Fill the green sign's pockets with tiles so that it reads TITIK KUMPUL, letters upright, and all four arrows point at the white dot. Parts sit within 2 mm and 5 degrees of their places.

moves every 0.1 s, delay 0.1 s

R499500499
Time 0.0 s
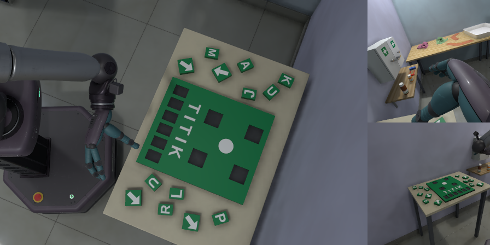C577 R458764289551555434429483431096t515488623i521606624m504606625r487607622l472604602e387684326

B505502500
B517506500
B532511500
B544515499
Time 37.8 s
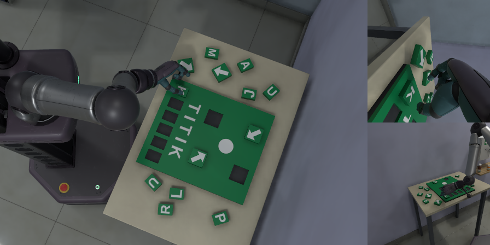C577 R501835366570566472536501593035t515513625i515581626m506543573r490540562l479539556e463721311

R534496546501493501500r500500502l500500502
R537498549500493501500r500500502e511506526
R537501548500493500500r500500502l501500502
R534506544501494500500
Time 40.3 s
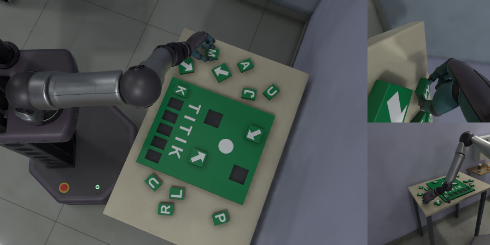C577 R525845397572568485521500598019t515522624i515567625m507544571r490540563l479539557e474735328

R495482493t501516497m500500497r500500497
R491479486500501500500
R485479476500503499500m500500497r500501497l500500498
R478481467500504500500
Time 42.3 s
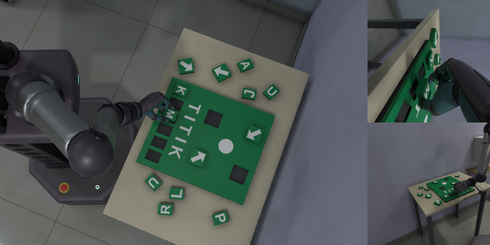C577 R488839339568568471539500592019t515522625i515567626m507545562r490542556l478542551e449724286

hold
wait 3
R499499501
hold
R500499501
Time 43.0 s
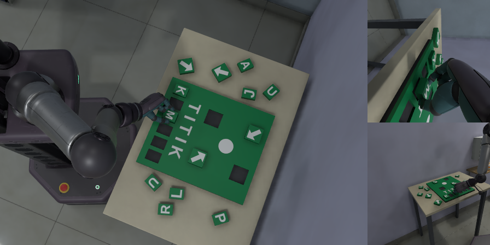C577 R488840339567568471539500592019t515522625i515567626m507545562r490542556l478542551e450725286

hold
hold
hold
R498501500500501499500
R498502499
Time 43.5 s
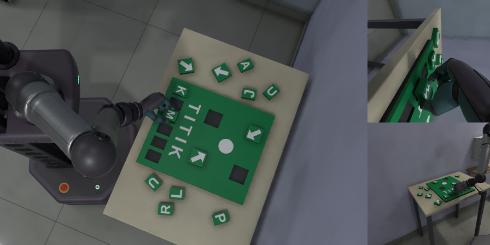C577 R488840339567568471539500592019t515522625i515567626m507545562r490542556l478542551e450725286

R498504500
R499504500
R499504500
R500502499500500499500
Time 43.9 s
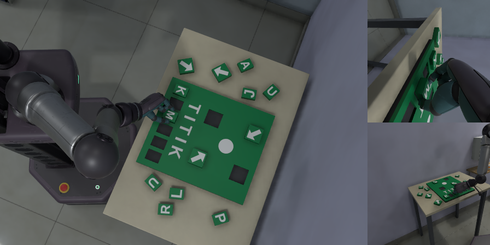C577 R488842339567568471540500592019t515522625i515567626m507545562r490542556l478542551e452727286

R500503499
R499503500
R499502500
hold
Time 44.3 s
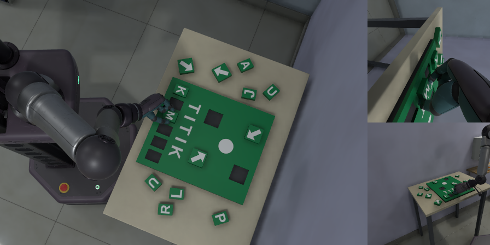C577 R488843339568567471540500592019t515522625i515567626m507545562r490542556l478542551e452729285

hold
Rt501508498i501492498
R499499500t501500500i501500500
R499498500t500498500i500502500
R499496500t500496500i500504500
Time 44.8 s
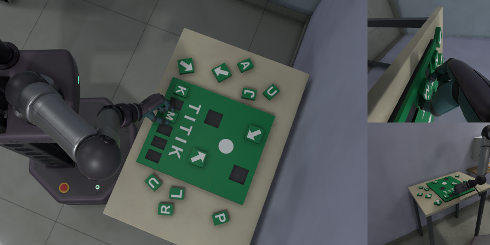C577 R488843339568567471540500592021t515520625i515568626m507545562r490542556l478542551e452729285

R499491500t500491500i500512500m500499503r500499502l500499501
R499486501t500482499i500521499m500499506r500497503l501497503
R501482508500497500500t500487500i500516500r500499506l501498505
R504481516500493500500t500494500m500500506r500500504
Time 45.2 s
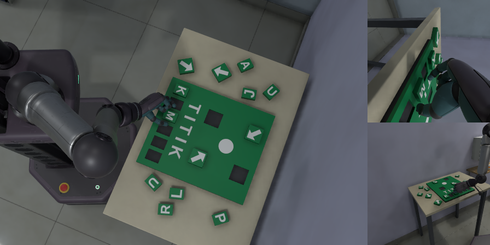C577 R488840339568567471540500592043t515507624i515585626m507544567r490540559l479539553e451726286

R508484528500488501500i500501500m500500506r500500503l500500502e495481513
R510489538500484501500r500500502l500500502
R514493549500482501500m499500503r500500502
R516496557500481501500r500500502l500500502
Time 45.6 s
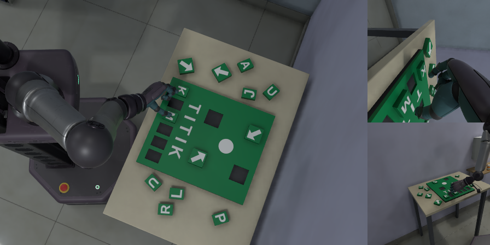C577 R491835350571568481526500597047t515505625i515589626m507544573r490540563l478539557e449719291

R517498562501481501500m500500501r500500502
R517501561501481501500r500500502l500500502e522510522
R515506556500481500500e523518515
R513512547500482500500l501500501e522524509
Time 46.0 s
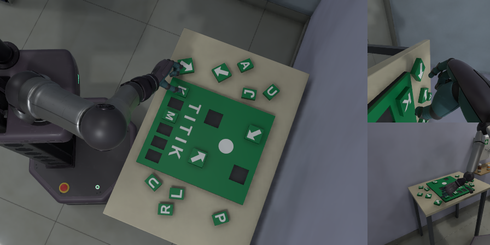C577 R498835371572569498503500600047t515505625i515589626m506544574r490540565l478539559e456720300

R510516535500485500500e520527504
R507517523500489500500
R503512512
hold
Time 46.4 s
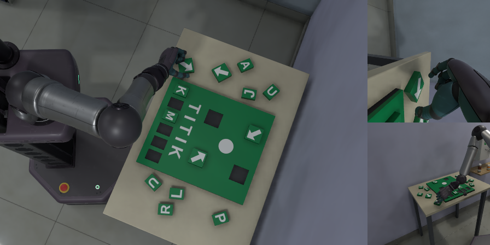C577 R502840384572569510486501599047t515505625i515589626m506544574r490540566l479539560e464728303

hold
hold
R499505499t500504500i500495500
R499510499
R499512500t500504500i500495500
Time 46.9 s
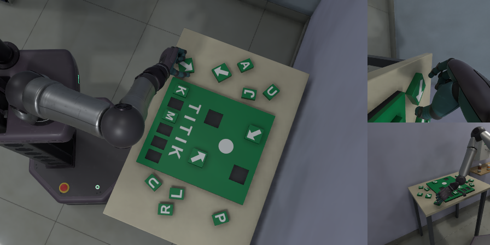C577 R502841385572569511485501599047t515505625i515588626m506544574r490540566l479539560e465730303

R499508500t500503500i500495500
R499504500t500503500i500495500
Rt500503500i500495500
Rt500503500i500495500
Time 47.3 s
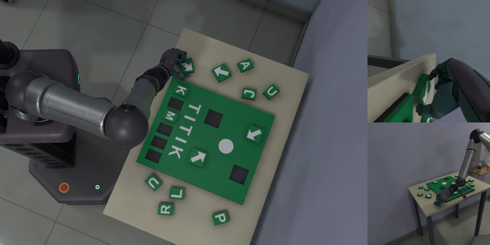C577 R502845385572569511485501599038t515510625i515581626m506544574r490540566l479539560e467733303

Rt500504500i499495500
Rt500499500i499500500
Rt501504499i501495499m500500499
Rt501510499i502490498m500500497r500500497l500500498
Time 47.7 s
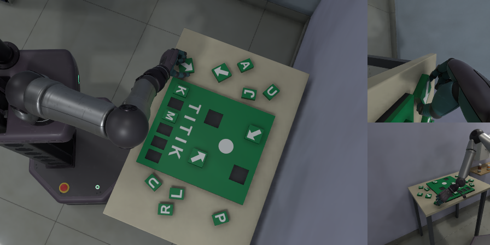C577 R502845385572569510485501599034t515511625i515577626m506544574r490540566l479539560e467733303

R499498499t501515498i502486497
R499493499i501487498m500500497r500500497l501500497
R500487498t501516498i501486498m500500497r500500497
R502482494501502500500m500500497r500500497l501501497
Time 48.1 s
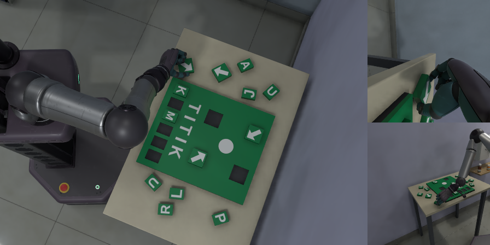C577 R502844385572569511485501599032t515513624i516575625m506544571r490540563l479539557e467733303

R506479487500505500500m500500497r500500497
R511480478500509500500
R516481469500512500500i501485497m500500497r500501497l500500498
R520486461500514500500e482485485
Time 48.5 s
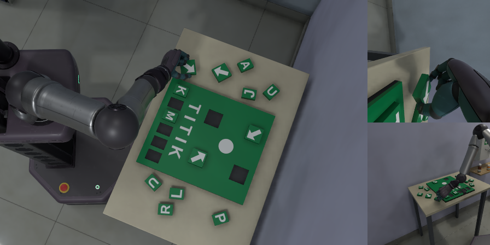C577 R504837379572569506492501600032t515513624i515575625m506544567r490540559l479540554e462726302

R523489454500515500500t500515498m500500497l500500498
R524493451500515500500
R525496450500515500500m500501498r499501499l500501499
R525500451500515500500
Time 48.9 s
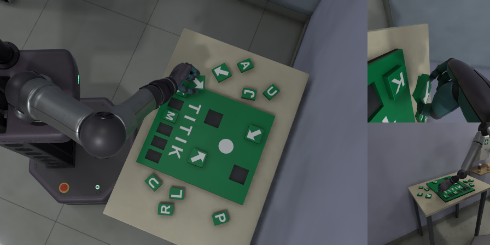C577 R512834363572569493510500600032t515513624i515575625m506544564r491541557l479540552e456722296

R525502451499515500500
R523503454499515499500r500501499l500501499e494502490
R521504458499514499500e497503493
R516508467500513500500
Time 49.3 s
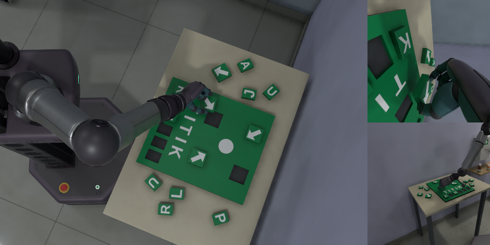C577 R521835346569569480527501596032t515513624i515575625m506545563r490542556l478542551e452721292

R513512475500511500500
R507514486500507500500
R503512493
R500508498
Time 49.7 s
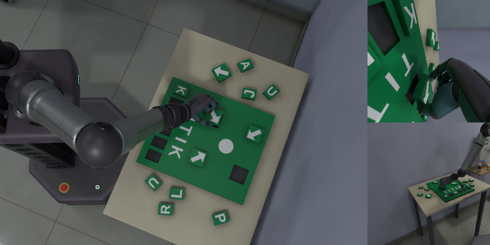C577 R525839337566569472539501592032t515513624i515575625m506545563r490543556l478542551e454724291

R499503500
hold
hold
hold
R499500500
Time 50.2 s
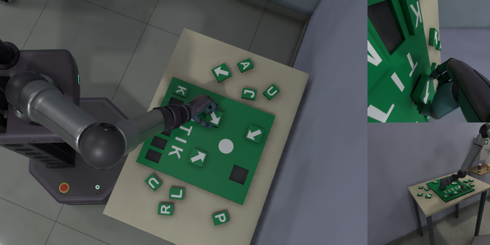C577 R525840337567569472539501592032t515513624i515575625m506545563r490543556l478542551e455725291

R499502500
R499504500
R499504500
R500503499
R501502499
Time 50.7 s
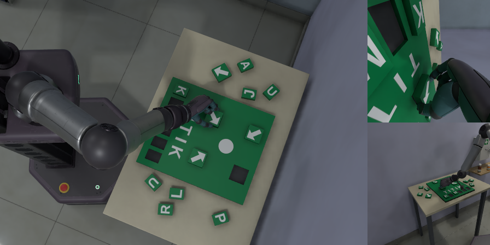C577 R525842337567569472539501592032t515513624i515575625m506545563r490543556l478542551e455727291

R500502499
R499502500
hold
hold
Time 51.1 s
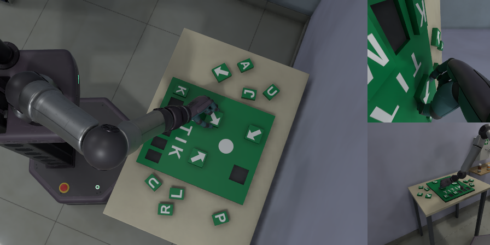C577 R525842337567569472539501592032t515513624i515575625m506545563r490543556l478542551e456727291

hold
Rt500511499i502489498
R499498500t500504500i501496500
R499497500t500499500i500501500
R499495500t500497500i499503500
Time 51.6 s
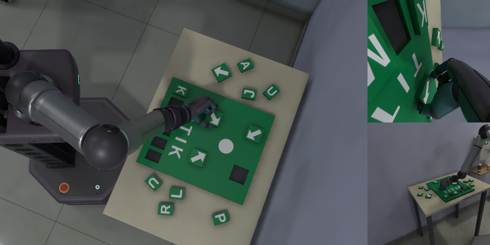C577 R525843337567569472539501592033t514513624i515575625m506545563r490543556l478542551e456727291

R499491500t500495500i499505500
R500487500t500492500i500511500m500499505r500500503l500498504
R506483504500502500500t500496500i500508500m500498507r500499504l500499503
R514481508500505500500t501499500m500499507r500498507l501498506
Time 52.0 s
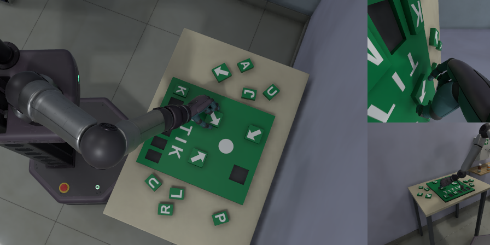C577 R525840337567569471539501592042t514507624i514582625m506544564r490542557l478541552e455725291

R526484514500508499500m500500506r500499504l500500503
R536489518500510499500t500501500r500500503l500500503e519494539
R545493523499512499500m500500503r500500502l500500502e524500547
R552494526499512499500r500499503e526504553
